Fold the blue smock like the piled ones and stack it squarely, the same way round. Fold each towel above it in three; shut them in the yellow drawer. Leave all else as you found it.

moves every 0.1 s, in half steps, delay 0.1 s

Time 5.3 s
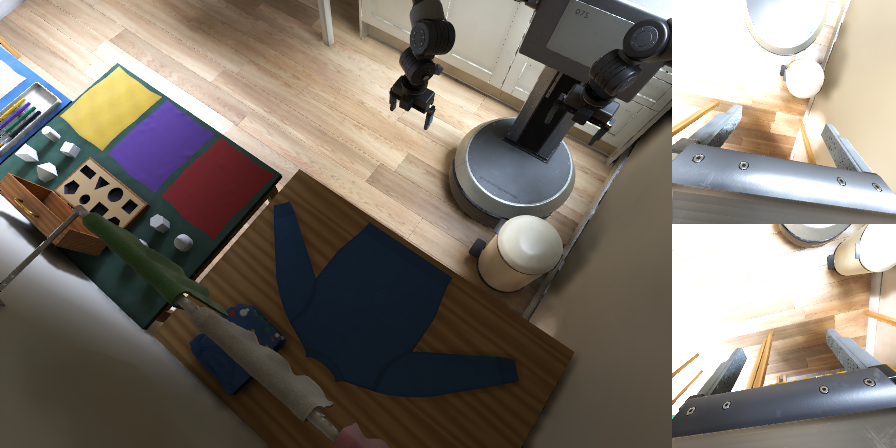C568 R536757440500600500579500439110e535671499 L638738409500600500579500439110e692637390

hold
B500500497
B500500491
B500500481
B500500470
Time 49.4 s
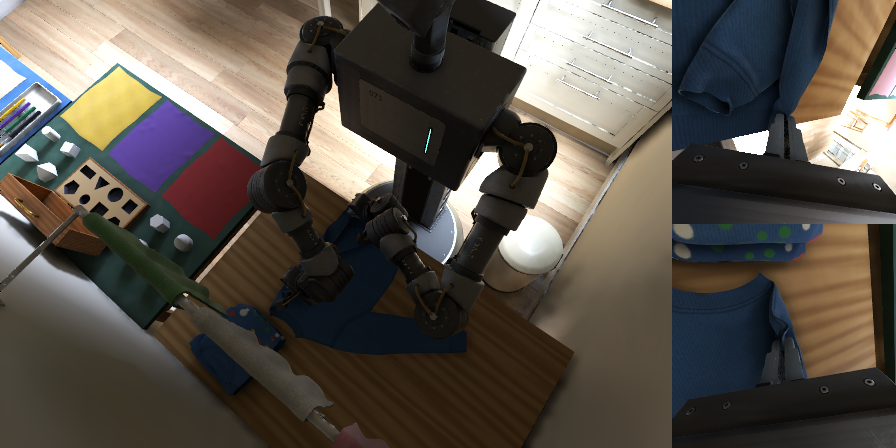C568 R445784317454587515432454557004e454686348 L489784375452580537437440549003e541727288

hold
R500500500 L500500500
hold
hold
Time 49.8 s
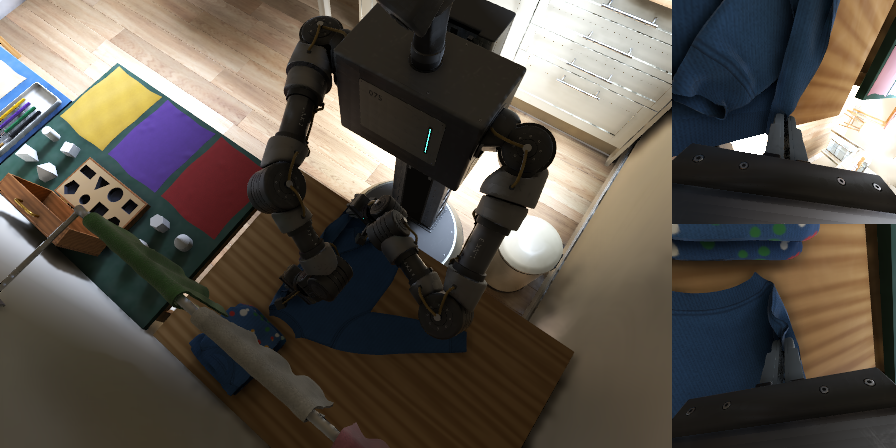C568 R444785318453587515433453557004e454687348 L489785376451579537438439548003e544730289

hold
hold
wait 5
R500500500500500500532 L500500500500500500533
hold
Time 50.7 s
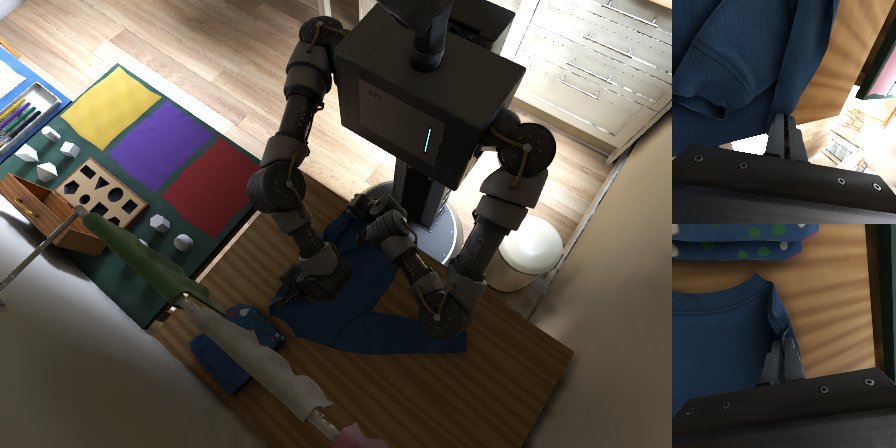C568 R444785318453587515433453557004e454687348 L489785376451579537437439548003e544730289

hold
R500498500
hold
hold
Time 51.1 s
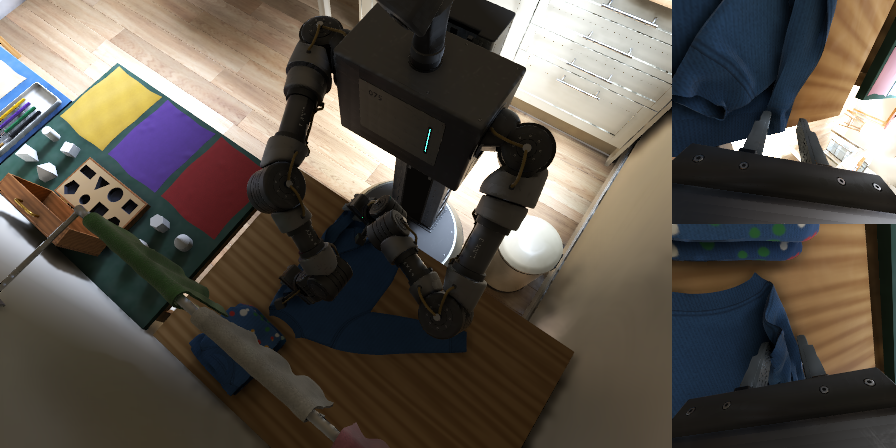C568 R443785318453587515433453557036e454687348 L489785376451579537437439548036e544730289

hold
L500498502
hold
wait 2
R506500497498500498500 L509500495498500498500
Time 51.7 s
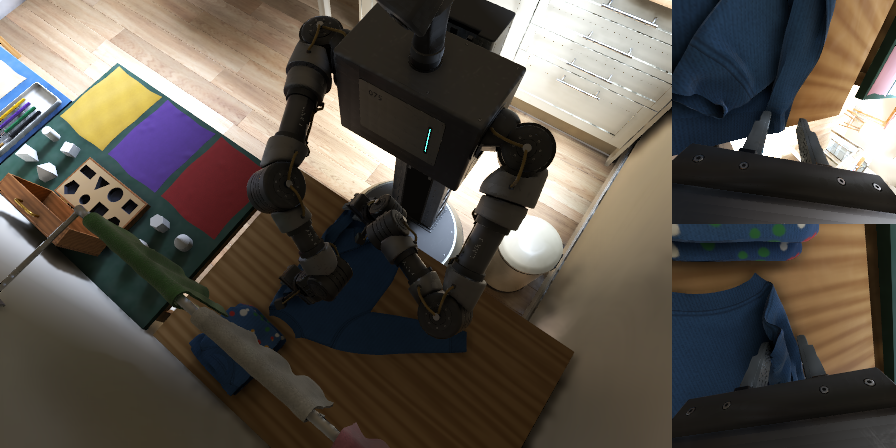C568 R444785318453587515433453557036e454687348 L489785376451579537437439548036e543730289

R515498490495500493500 L518500486497500496500
R520498482491498491500 L523500481495500493500
R523500481491498489500 L525500481493500493500
R525500481491498489500 L524500483493500491500
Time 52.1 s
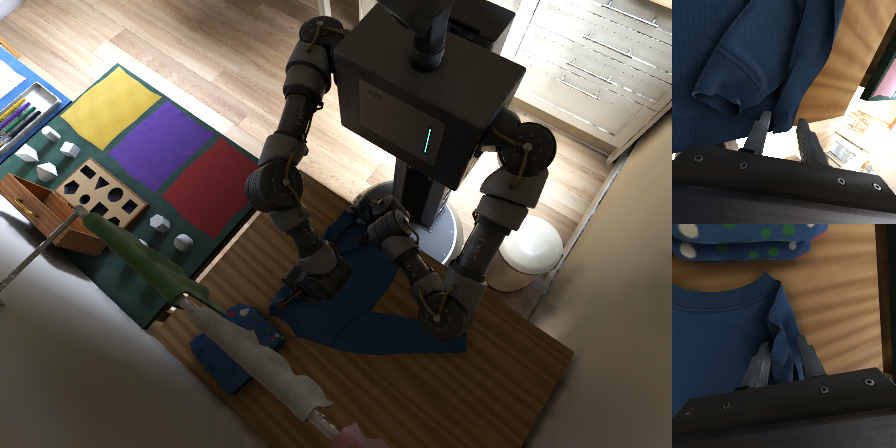C568 R447785316457589512430459558036e453686348 L492785373454581535435442550036e543727287

R522498485491500489500 L524500483493500491500
R522490485492500487500 L521490476496500487500
R518478486490498487500 L516476468495498479500
R518468486488498484500 L511468461495496473500
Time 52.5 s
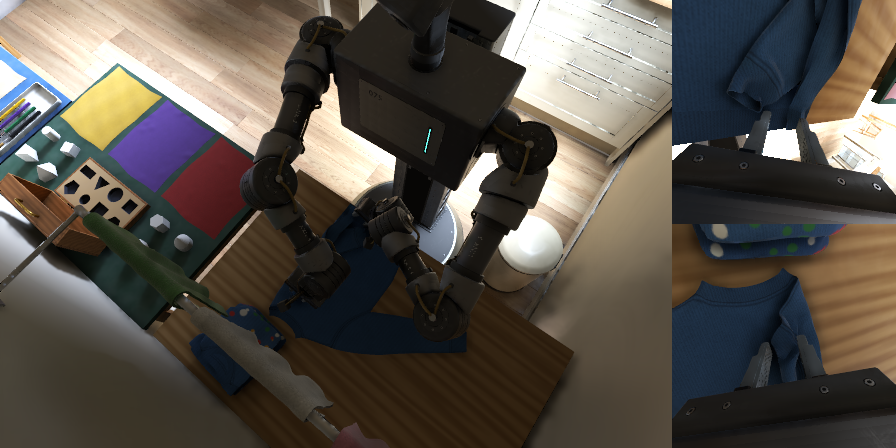C568 R451784313463593507427467560036e450685349 L496784370459585532432448552036e540721286

R516466488488498484500 L509466461494496471500
R504466499490498485500 L514472449493492473500
R492468513492498487500 L522480434493490479500e511432477
R481470524493500489500 L528490423492488481500e534448466
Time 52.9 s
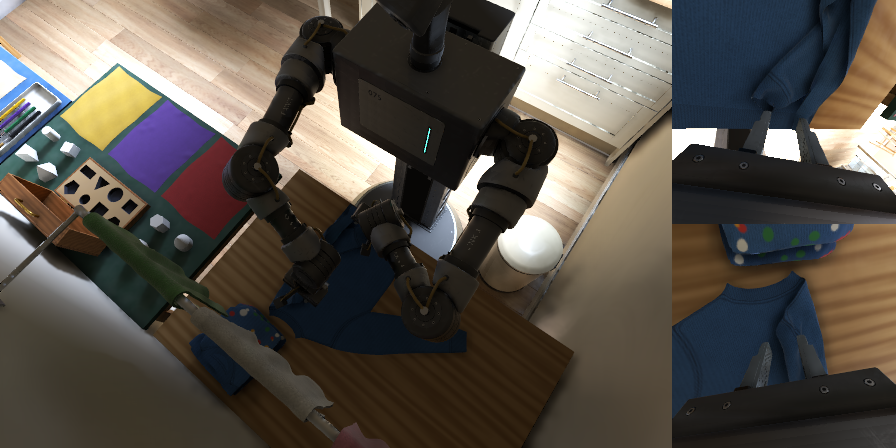C568 R453777311474597498423481561036e442678352 L499778360475593527421465550036e532703283

R478472528495500489500 L528492419492486483500e540454469
R478472530495500489500 L528492419492486483500e542458471
R476470527495500489500 L526490423492486483500e540458473
R476470527495500489500 L528490421492486483500e541462477
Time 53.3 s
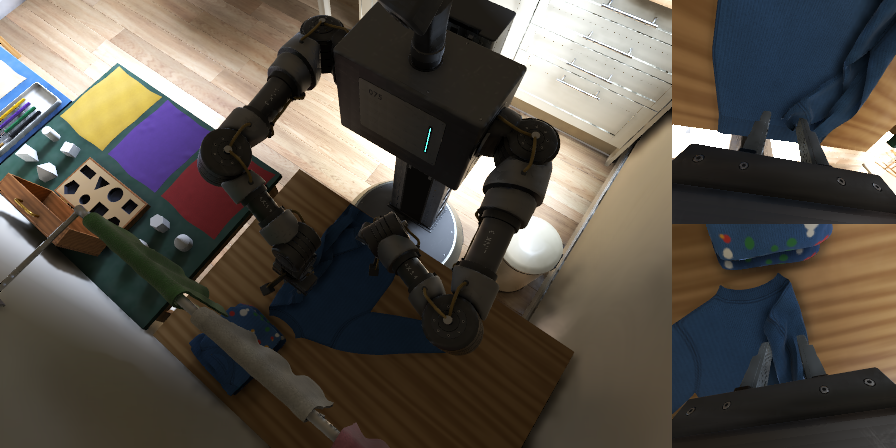C568 R449771316481598494422489561036e429673359 L505776343485597520413477544036e539693277

R476470527495498489500 L528490421492486483500e539462481
R476472527495498489500 L528490421492488483500
R478472528493500489500 L528490421492486483500
R478476533495500489500 L535490428494486487500
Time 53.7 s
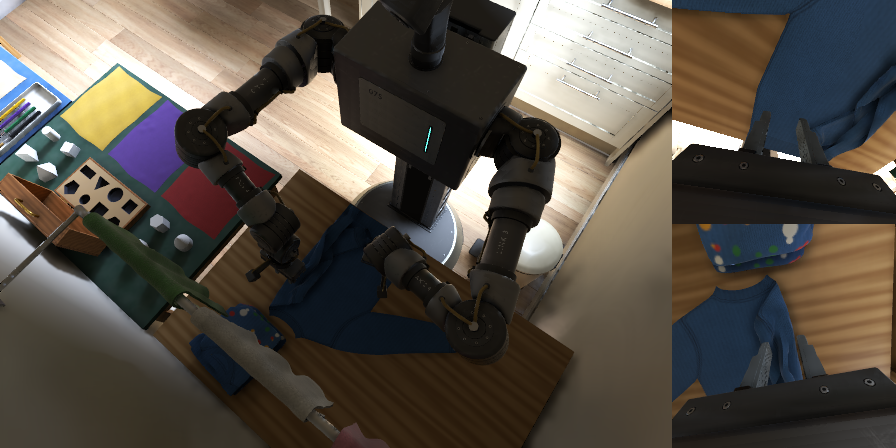C568 R444765322489599490421497561036e418668367 L511774327495599514407490536036e548685273

R472480543499500492500 L547486431493486493500
R470484549501500494500e457480551 L557486435492486497500
R472484549501500494500 L561484435492486499500
R474484549499498494500 L558486437492488497500
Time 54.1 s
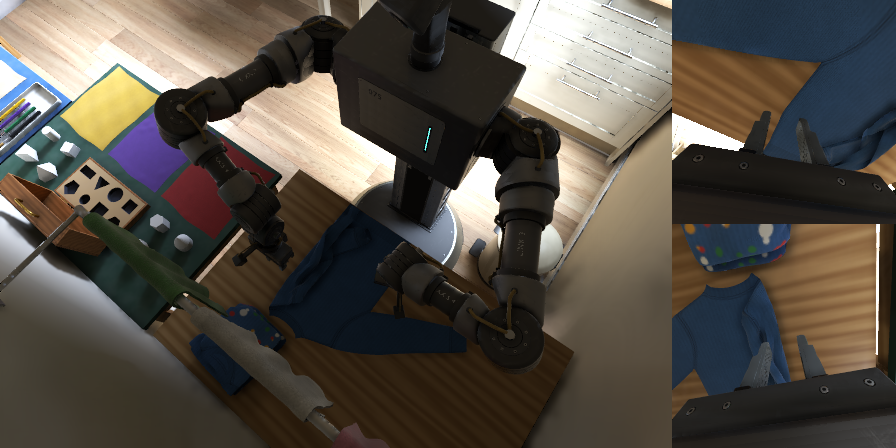C568 R438761330494599488421502561036e408665378 L520771313498600509404496527036e560681269

R472486549499500494500 L559486435492488497500e580478490
R470486549499500494500 L557486435492486497500e579476494
R470486549501500494500 L557484435494486499500
R470484549501500494500 L559484435494486499500
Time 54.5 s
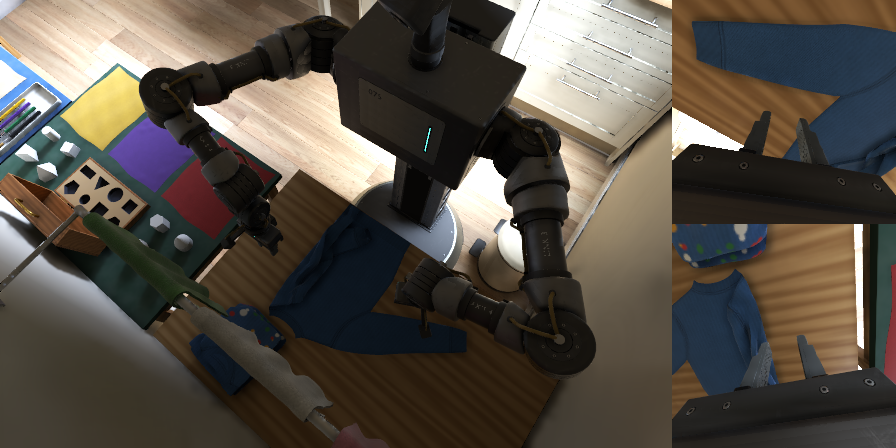C568 R433758340498599488421506561036e400662389 L532768300499600504402498518036e577676267

R472484549501500494500 L558486437492486497500e576478503
R479488536 L542490455494490497500e552478504
R490496517 L517494480
L502500496
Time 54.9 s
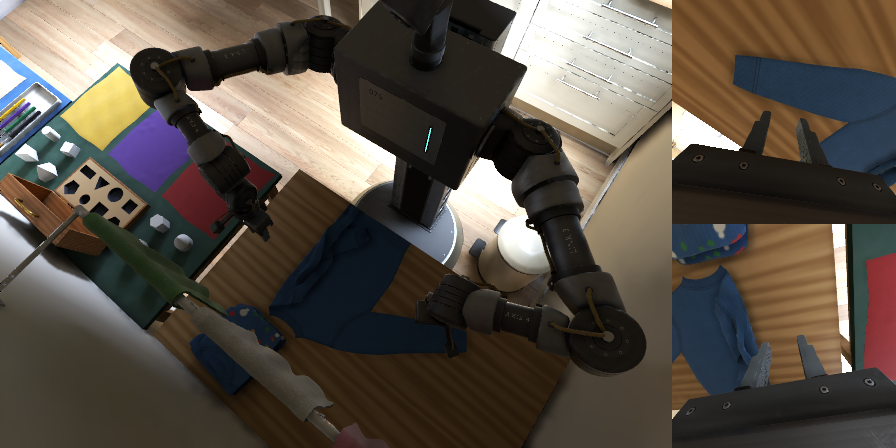C568 R428755348502599488421509561036e394661401 L542766290500600500400500510036e592673267

hold
hold
R528512501502500500500 L515512494512500498500
R554526501504500500500 L530524490527502497500
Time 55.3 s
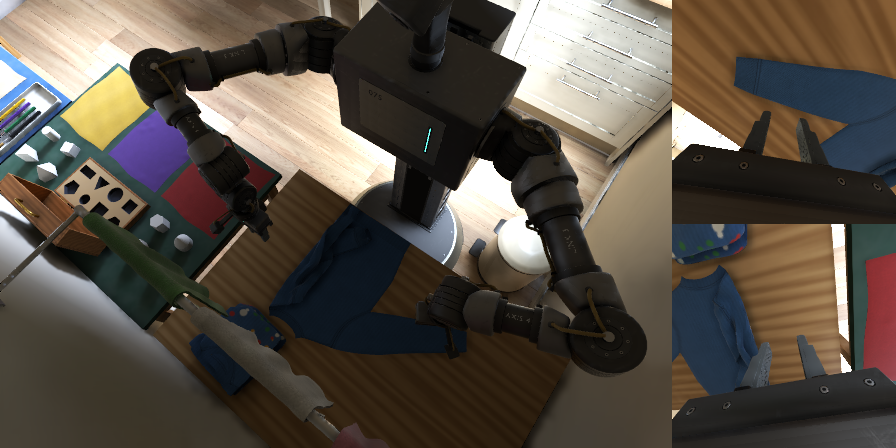C568 R428756348501599488421508561036e394661401 L542766289500600501401500510036e593672267

R573534499508500501500 L542534483537502497500
R573532495508500501500 L542534483537504497500
R573532499508500501500 L540532483537504497500
R568534501506500501500 L538530487535504496500
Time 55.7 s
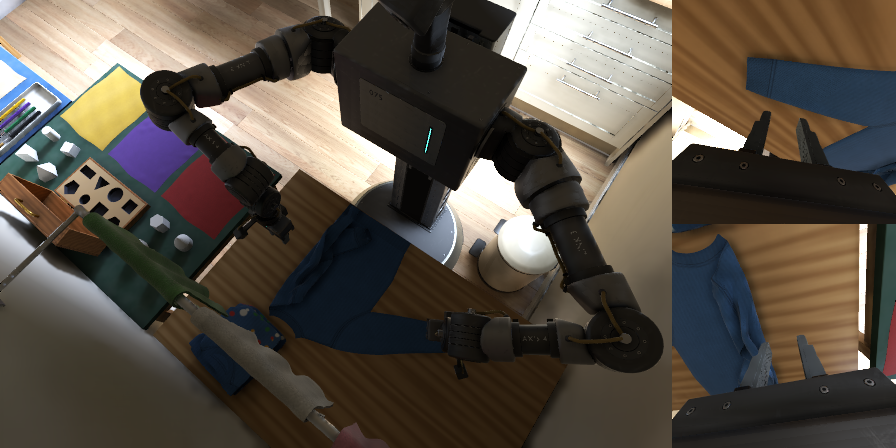C568 R440761348501600492421506561036e399665390 L549772286503598522401500511036e602677269

R570542501506500501500e547526431 L542536485529502496500
R573550499506500501500 L545542481521502497500
R575554497508500501500 L549548478516502498500
R573554499 L545546479514502498500
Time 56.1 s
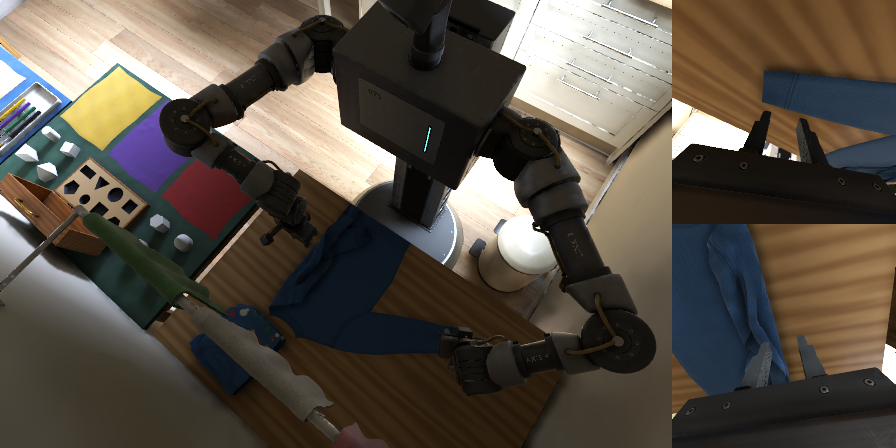C568 R456771348500600497421502561036e408670376 L559780283506590543401500514036e604682269

R551538498504500500500 L528536487510502499500
R526522499 L508528497
R514514500 L500522502
R512514500 L500520502
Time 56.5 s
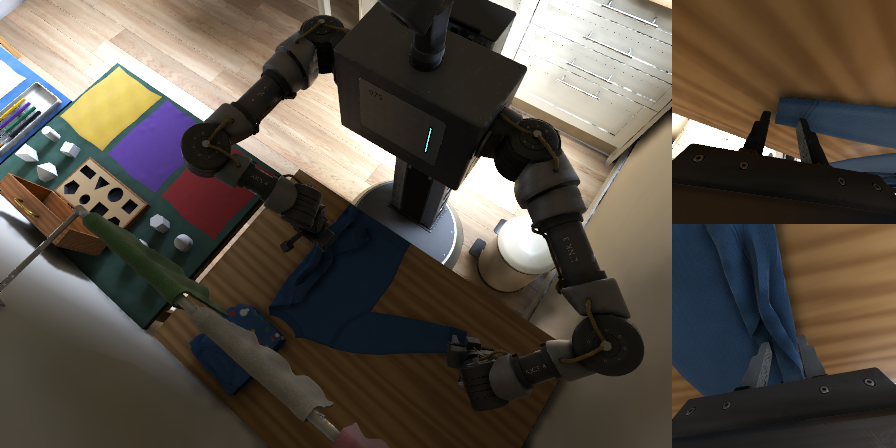C568 R466778347500600500421499561036e417678367 L564788281506587548401499515036e603687269

L500514500
R502502498
hold
hold
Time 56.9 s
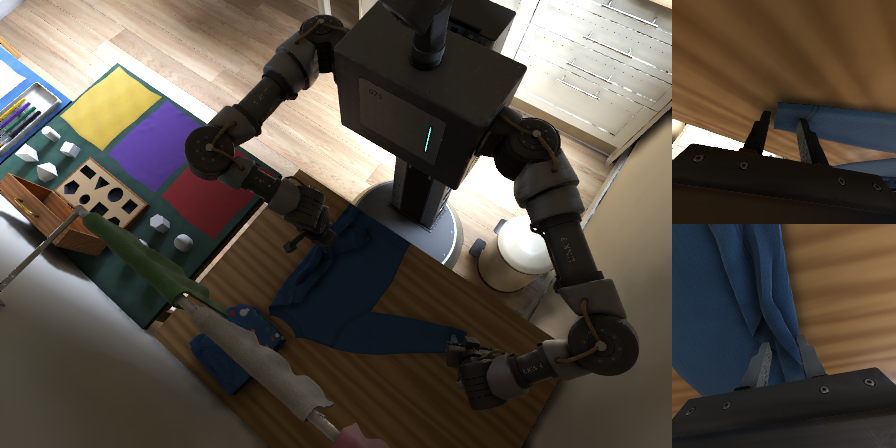C568 R467780347500600500421500561036e418680366 L564789281506587548401499515036e602689269

hold
R502508500
R503514504
R505520507
